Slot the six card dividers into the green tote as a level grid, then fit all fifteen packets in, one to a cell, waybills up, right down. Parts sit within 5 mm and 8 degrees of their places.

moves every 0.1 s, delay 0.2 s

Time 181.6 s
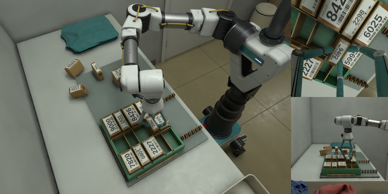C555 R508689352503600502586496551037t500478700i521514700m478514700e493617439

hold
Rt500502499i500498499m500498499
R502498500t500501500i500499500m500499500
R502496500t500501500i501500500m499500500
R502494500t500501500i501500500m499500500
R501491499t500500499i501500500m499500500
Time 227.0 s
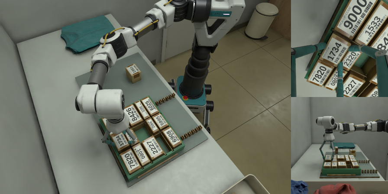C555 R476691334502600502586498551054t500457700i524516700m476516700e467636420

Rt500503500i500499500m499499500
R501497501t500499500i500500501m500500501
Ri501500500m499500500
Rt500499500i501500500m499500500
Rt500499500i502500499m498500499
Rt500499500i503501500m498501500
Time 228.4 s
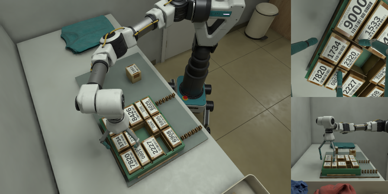C555 R476690334502600502586498551112t500434699i552531700m448531700e467636420

R501489504500498500500t500504500
R502479509500493500500
R502474523500480500500
R503478544500461500500
R503486563500444500500
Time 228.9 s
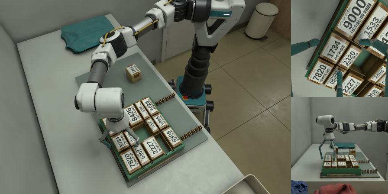C555 R476688334502600502585498553109t500438699i552531700m448531700e466635420

R503493576500433500500
R503496582500428500500
R504498584500426499500
R504499584501425499500
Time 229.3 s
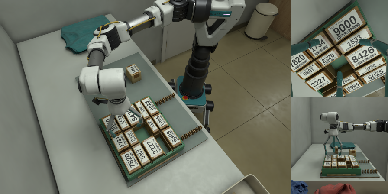C555 R477683350500600502548499588109t500439699i552531700m448531700e457635433

R505499584501425499500
R504499584501424499500
R504498584501424499500
R504498584501425499500
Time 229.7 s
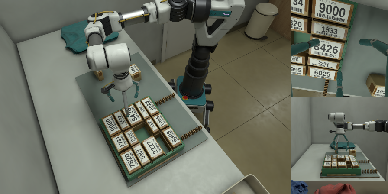C555 R477682376498600500469499595109t500439699i552531700m448531700e446634456

R504498584502425499500
R504501584502425499500e505478589
R504504583502425499500e512481592
R505508576501431498500e518485588
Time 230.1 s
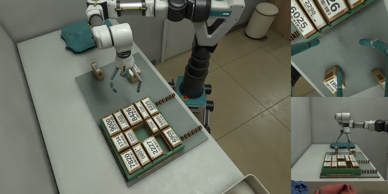C555 R477682406498600499405499531109t500439699i552531700m448531700e443627489

R504512564501442498500
R504511545501459499500
R503508525501476499500
R502503511
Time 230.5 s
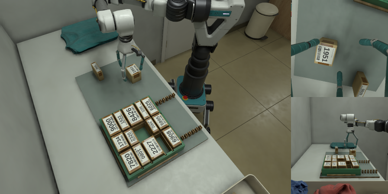C555 R478685428499600499406499465109t500439699i552531700m448531700e446623510

hold
hold
hold
R500506500
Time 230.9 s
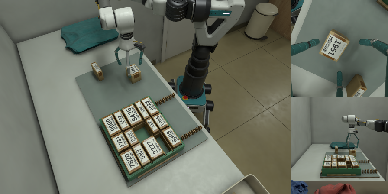C555 R478687434500600500416500446109t500439699i552531700m448531700e449622518

R500512500
R500516500
R501515501
R501510501
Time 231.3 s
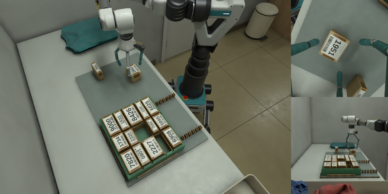C555 R478689434500600500416500446109t500439699i552531700m448531700e449622518

hold
hold
hold
hold
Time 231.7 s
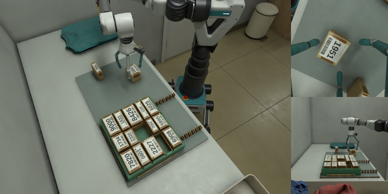C555 R478693434500600500416500446109t500439699i552531700m448531700e449621518

hold
hold
R501499500
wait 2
Rt500514500i479487500m521488500
hold
Ri480488499m520488499
Rt500508500i488493499m512493499
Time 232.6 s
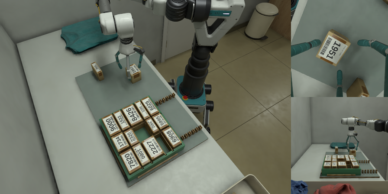C555 R478693434500600500416500446088t500446699i542525700m458525700e449621518

Rt500510500i483490499m516489499
Rt500513500i484489498m516488498
Rt500516500i484487498m515486498
Rt500519499i486484496m514484496
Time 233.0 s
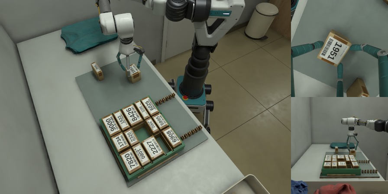C555 R478693434500600500416500446061t500449700i524517700m475517700e449621518

Rt500523497i488483495m513483495
Rt500524497i491482494m512482494
hold
hold
hold
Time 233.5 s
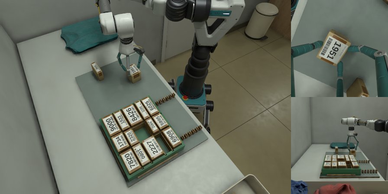C555 R478693434500600500416500446058t500449700i523515700m477515700e449621518

R501489501t500508498i503500500m496499499
R501478501t500512497i504500500m494498499
R501462500t500515497i505500500m492497499e499503497
R501451500t500519497i505496500m493493499e497505494
